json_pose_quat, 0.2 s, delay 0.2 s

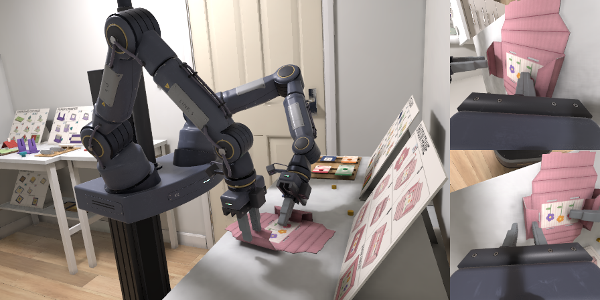R 486 -148 852, 0 18 -98, 2 98 18, 30. L 489 -4 815, -1 -72 -70, 2 70 -72, 0. Base. Camera 899 -747 1216, -60 77 -22, 80 60 -10
{"right": {"position": [0.486, -0.148, 0.852], "rotation": [0.000, 0.010, 0.996, 0.090], "gripper": 0.030}, "left": {"position": [0.489, -0.004, 0.815], "rotation": [0.002, -0.012, -0.921, 0.390], "gripper": 0.000}, "base": [0.000, 0.000, 0.000]}

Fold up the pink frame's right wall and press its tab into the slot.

{"right": {"position": [0.486, -0.131, 0.824], "rotation": [0.000, 0.010, 0.987, 0.159]}, "left": {"position": [0.489, -0.004, 0.803], "rotation": [0.004, -0.006, -0.924, 0.382]}}
